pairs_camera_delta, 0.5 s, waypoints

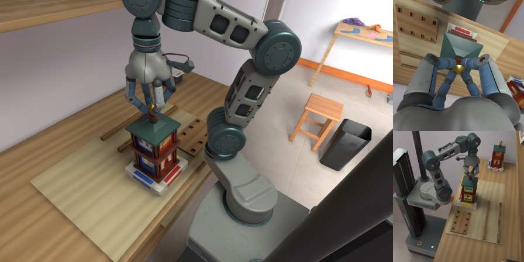R -121 -69 572, -8 72 69, -87 29 -40, 21, tips 0 -20 156, 20 0 157, 0 20 157, -20 0 157. Base. Camera 655, 8 -72 -68

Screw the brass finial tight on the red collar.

position x=+0 y=-1 z=-1 rotation rx=-4.8 ry=+44.2 rz=+41.8 grip=-15 thumb thumb_x=+0 thumb_y=+16 thumb_z=-8 index index_x=-27 index_y=+0 index_z=-16 middle middle_x=+0 middle_y=-28 middle_z=-16 ring ring_x=+28 ring_y=+0 ring_z=-16 | base forward=+0 left=+0 turn_left=+0.0
